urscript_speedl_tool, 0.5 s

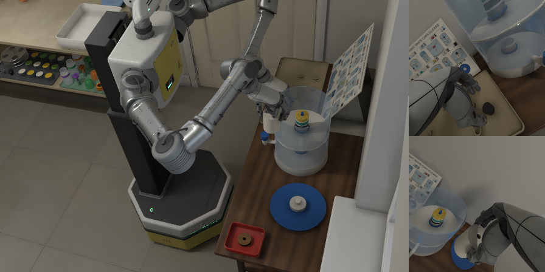R 69 1246 1110, 2 100 -1, 95 -2 -32, 52, tips 13 15 134, 26 82 136, 7 83 136, -11 46 61. L 118 1541 1423, 0 100 0, -95 0 32, 56, tips 13 -15 134, 26 -86 135, 7 -87 136, -11 -43 71. Base. Camera 2382, -10 76 64, 99 13 0

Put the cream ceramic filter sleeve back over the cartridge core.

speedl(in_tool([0.191, 0.119, 0.005, 0.00, 0.00, 0.00]), a=5) # right
rq_move(164) # right
set_thumb([0.000, 0.000, -0.001]) # right
set_index([0.000, 0.000, 0.000]) # right
set_middle([0.000, 0.000, 0.000]) # right
set_ring([0.000, 0.000, 0.000]) # right
speedl(in_tool([-0.001, 0.000, 0.000, 0.00, 0.00, 0.00]), a=5) # left
rq_move(117) # left
set_thumb([0.000, 0.000, 0.000]) # left
set_index([0.000, 0.000, 0.000]) # left
set_middle([0.000, 0.000, 0.000]) # left
set_ring([0.000, 0.000, 0.000]) # left
set_base([0.000, 0.000, 0.000])
